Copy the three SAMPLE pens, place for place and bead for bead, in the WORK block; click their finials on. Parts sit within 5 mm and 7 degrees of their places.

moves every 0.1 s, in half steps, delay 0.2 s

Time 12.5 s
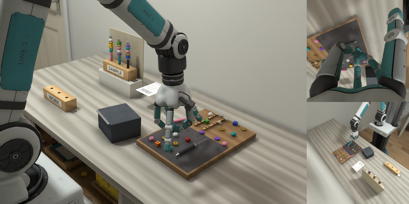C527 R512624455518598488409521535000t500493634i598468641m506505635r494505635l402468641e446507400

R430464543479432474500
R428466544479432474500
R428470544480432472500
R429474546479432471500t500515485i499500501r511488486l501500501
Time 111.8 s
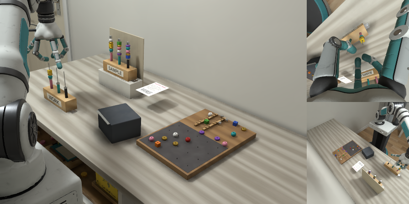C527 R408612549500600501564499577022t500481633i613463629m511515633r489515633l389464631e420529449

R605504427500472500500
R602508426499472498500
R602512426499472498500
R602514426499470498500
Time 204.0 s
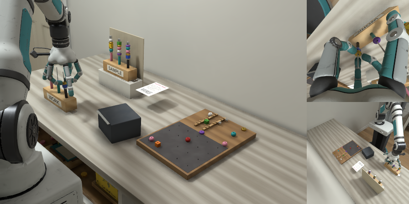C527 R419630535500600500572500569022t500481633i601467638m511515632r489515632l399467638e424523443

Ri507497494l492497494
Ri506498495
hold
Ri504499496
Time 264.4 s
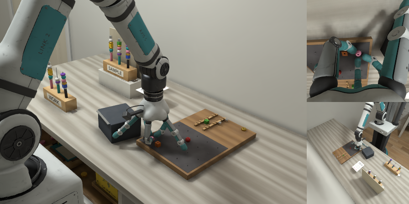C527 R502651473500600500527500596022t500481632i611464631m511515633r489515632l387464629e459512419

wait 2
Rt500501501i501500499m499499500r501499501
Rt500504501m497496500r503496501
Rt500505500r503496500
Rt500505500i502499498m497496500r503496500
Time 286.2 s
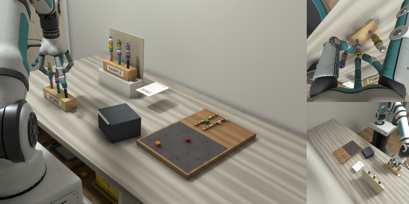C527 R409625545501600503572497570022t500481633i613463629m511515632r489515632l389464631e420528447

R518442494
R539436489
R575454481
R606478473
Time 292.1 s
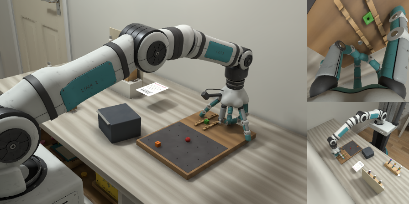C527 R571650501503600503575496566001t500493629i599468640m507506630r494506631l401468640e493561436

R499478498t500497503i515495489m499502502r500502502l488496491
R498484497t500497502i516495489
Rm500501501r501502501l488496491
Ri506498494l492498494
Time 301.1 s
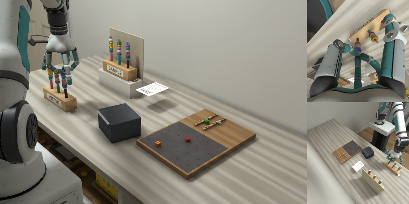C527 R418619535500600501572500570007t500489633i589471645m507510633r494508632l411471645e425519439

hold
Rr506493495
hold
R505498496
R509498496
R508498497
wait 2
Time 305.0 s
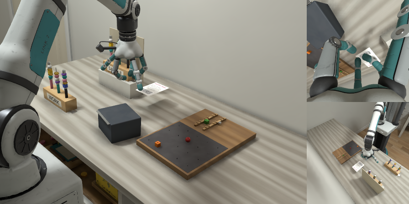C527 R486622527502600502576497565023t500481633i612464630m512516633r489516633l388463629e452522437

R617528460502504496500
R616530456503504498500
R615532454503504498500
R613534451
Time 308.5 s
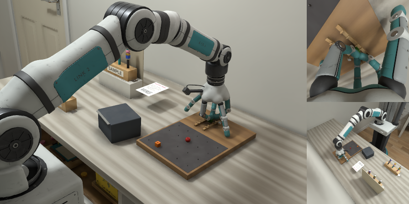C527 R558649509505600506580492559000t500494629i600468639m507506631r493506631l399467639e486551438

R528502519t500499502i498501501m498502501r501501501l499500499
R524502517t500498502i502499498l498499498
R522502514i506498496m499502501l495499496
R513502508t500496504i513496491m500502501r501502501l489496491
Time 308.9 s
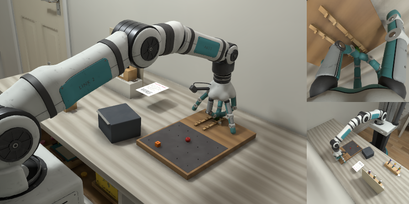C527 R565649514505600505580492559002t500493630i597469641m506507632r493507632l401468640e490563441

Rt500495504i512496491l488496490
R500500497i511496491r501501500l490497492
Rt500495505i507498494
Rm499500500
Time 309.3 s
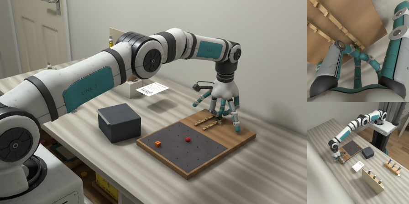C527 R567649515506600506580492559005t500491631i609465633m507508633r493509633l389464631e491568441

R499498498t500495505
hold
hold
Rt500496503
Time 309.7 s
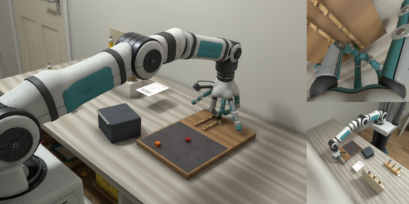C527 R567648515506600506580492559006t500489633i613464629m507508633r493509633l387463629e491568441

hold
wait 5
R498496494m499501500r500501500
R497488492500498500500t500492502m502504500r498504500
R497484492t500489501m504507500r496506500
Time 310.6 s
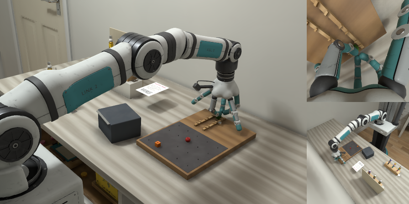C527 R567648515506600506580492559007t500488634i613464629m507509633r493509633l387463629e491567441

R497482492500498500500t500490498m506509499r494508499
R497482490498496501500t500492498m506509500r493509500
R496486488498496501500m505507500r495507500
R496490488498494501500t500498499
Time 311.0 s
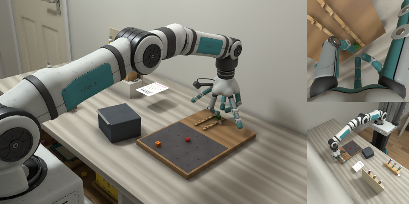C527 R566645513505600505579493561028t500476633i613464629m512517632r488516632l387463629e490564441

R496490488498494501500
R495492486498494501500
R495492486498494501500
R497494490
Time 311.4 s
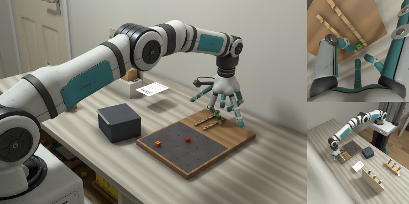C527 R565643511504600504576494564036t500474632i613464629m515521633r485520633l387463629e490561440

R498498494500498500500
hold
hold
R500508507
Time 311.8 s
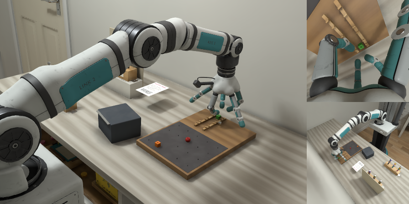C527 R565643510504600504575495566036t500474632i613464629m515521633r485520633l387463629e490559439

R502518516
R502524516
R500522510
R500522503
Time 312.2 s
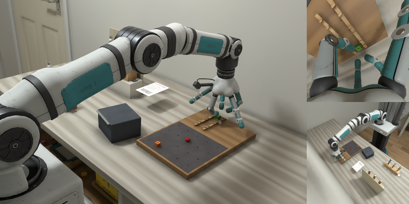C527 R565647513504600504575495566036t500474632i613464629m515521633r485520633l387463629e490566441

R500518500
R499510498
hold
hold
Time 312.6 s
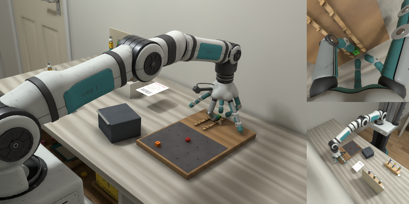C527 R566651514504600504575495566036t500474632i613464629m515521633r485520633l387463629e491570442

hold
Rt500504500m498497500r502497500
Rt500507500m496494500r504494500
Rt500510500m494492500r506492500
Rt500508500m495493500
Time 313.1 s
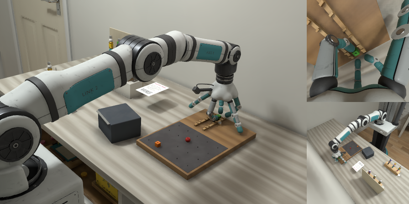C527 R565651514504600504575495566030t500477633i613464629m514519633r486518633l387463629e491570442

Rt500502499i499500501m498498499r502498499l501500501
Rt500501500i500499500m499499500r501499500
Rt500503500m498497500r502497500
Rt500502499i499500500m499498499r501498499
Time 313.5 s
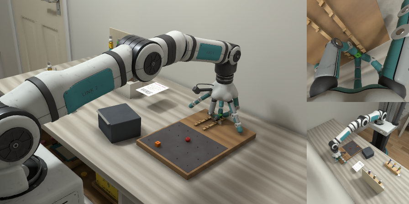C527 R565651514504600504575495566017t500484632i613463629m510513632r490513632l387463629e491570442

Rt500504497i497501503m497496497r503497497l502501502
Rt500506495i494502505m496495495r503495495l506502505
Ri494502505m497496496l507502506
Ri494502505m497496497r502495497l506502505
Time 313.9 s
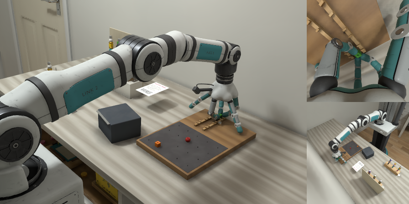C527 R565651514504600504575495566013t500486631i610464631m508512632r492512632l390464631e491570442

Ri494502505r502496498l506502505
Ri494503505m498495497l506502505
Ri494503504l506502505
Ri494502504
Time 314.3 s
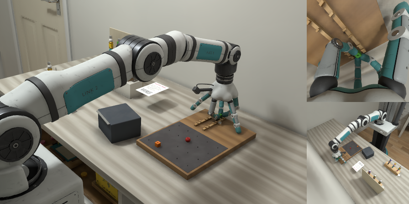C527 R565651514504600504575495566013t500486631i603466638m508512632r492511632l395466637e491570442

Ri494502504
R499500498i494502504
hold
Ri498501501
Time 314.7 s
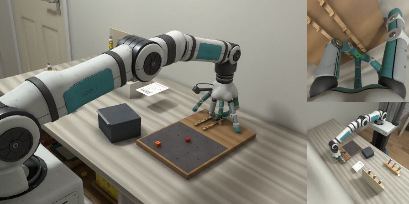C527 R566650514504600503575495566012t500486632i595469643m508512632r492511632l399467639e491570442

hold
R499492498
R499476498i499500500
R489454495
R469432491i498500501
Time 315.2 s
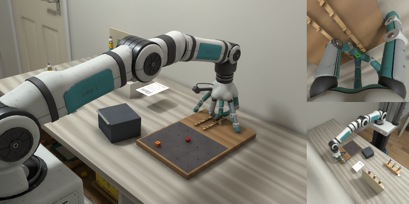C527 R565649514504600503575495566012t500486632i594470643m508512632r492511632l401468640e491569442

R446424490i497501501
R427428488
R416434486
R403438488
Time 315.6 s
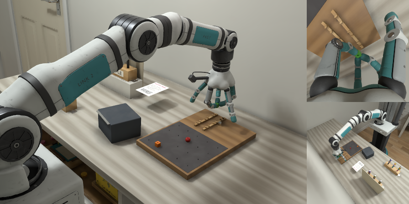C527 R557636513504600504575494566012t500486632i591471645m508512632r492511632l402468641e483547438

R394442490
R390446491498498501500
R389450493
R387454497
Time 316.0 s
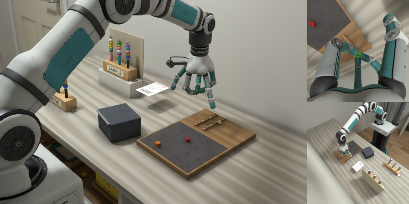C527 R535623511504600504575494566012t500486632i589471645m508512632r492511632l402468641e469527432

R386458503498500504500
R384462507
R384466510
R382468511
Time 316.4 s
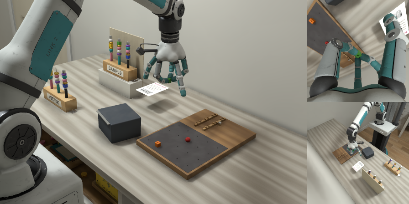C527 R506612512504600503574495567012t500486632i589471645m508512632r492511632l402468641e455516427

R383472515498498501500m499494497r501496498
R384476520
R383480522
R384484527
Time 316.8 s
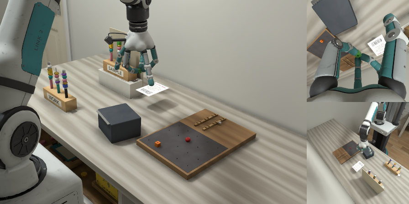C527 R483607515504600502574496567012t500486632i589471645m508511632r492511632l402468641e444511424

R383490530
R383492532500498503500
R385496536
R388504539
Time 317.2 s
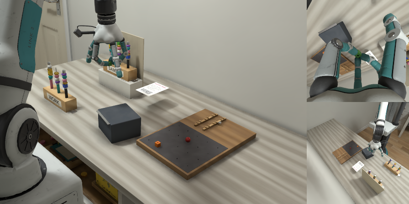C527 R454604523503600502574496568012t500486632i589471645m509511632r492511632l402468641e436510426

R388510543
R391518547
R396524548501498502500
R410530543
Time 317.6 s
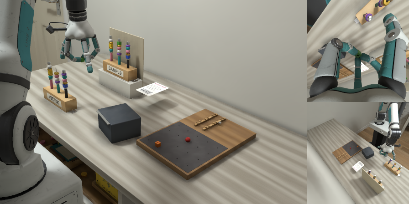C527 R429607534503600502573497568012t500486632i589471645m509511632r492511632l402468641e428516434

R427532535
R447524526
R467516516
R486506505
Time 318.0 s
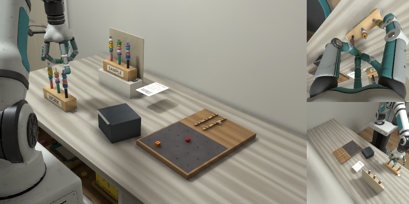C527 R413613542503600502573497568012t500486632i589471645m509511632r492511632l402468641e421524443

hold
hold
hold
hold
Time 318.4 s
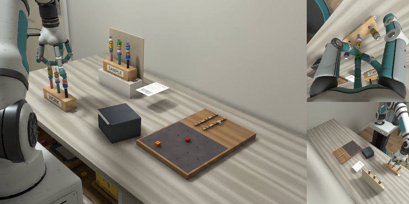C527 R410615544502600502573497568012t500486632i589471645m509511632r492511632l402468641e421525444

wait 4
R500500497500504500500
R500502500500508500500
R498502501500508500500
R497502500500506500500
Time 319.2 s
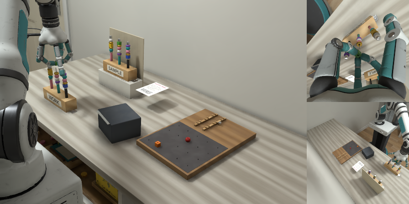C527 R410615544502600502574497567012t500486632i589471645m509511632r492511632l402468641e421525445

R497504500500508500500
R497504500500508500500
R497506500500506500500
R499508498501504502500
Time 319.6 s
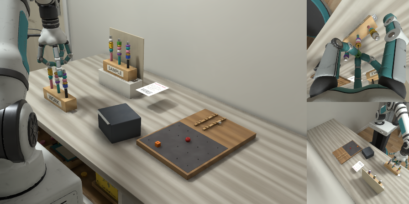C527 R410616545502600501579497562012t500486632i589471645m509511632r492511632l402468641e420526446

R500510497
R500508497
R500508497
R500508497
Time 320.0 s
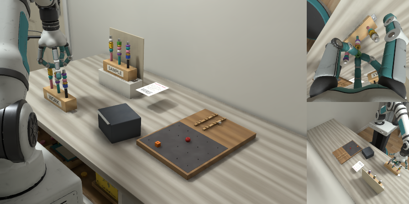C527 R410619545502600502580498560012t500486632i589471645m509511632r492511632l402468641e420527446

R500508497m497495496r500496499
R500508497
R502510496
R502506496
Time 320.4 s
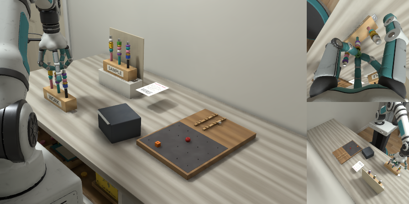C527 R410621545502600502580498560012t500486632i589471645m508511632r491511632l402468641e420527447

hold
hold
R499498498t500505497m499496497r501497498
Rt500502499m499499499r500499499l499500500
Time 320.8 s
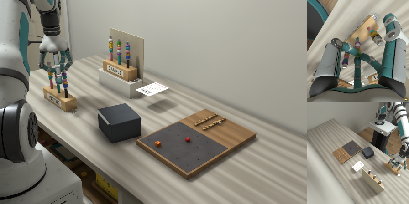C527 R410622545502600502580498560012t500486632i589471645m508511632r491511632l402468641e420527447

Rt500499500m500501500r500501500
Rr499501500
Rt500499500m501501500
Rt500499500r499501500l501500501
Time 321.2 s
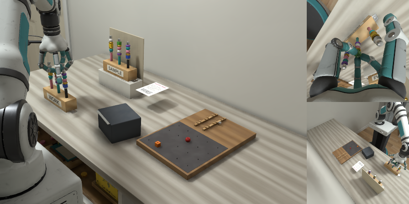C527 R410622545502600502580498560014t500485632i589471645m508512632r491512633l402468641e420528447

Rt500497500m502502500r498502500
Rl501500501
Ri510497495m502502500r499502500l494498496
Ri516495491l490497492
